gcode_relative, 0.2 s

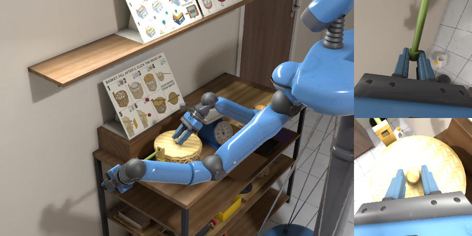R 520 324 984, 28 64 -71, 92 -39 0, 35. L 511 751 994, 70 1 -72, -72 -1 -70, 20. Base. Camera -560 1600 2140, 55 -65 -53, -76 -65 0

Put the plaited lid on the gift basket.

T1 G91 G1 X0.0 Y0.0 Z0.0 A0.0 B0.0 C0.0 S43.3
T2 G91 G1 X0.0 Y0.0 Z0.0 A0.0 B0.0 C0.0 S10.3
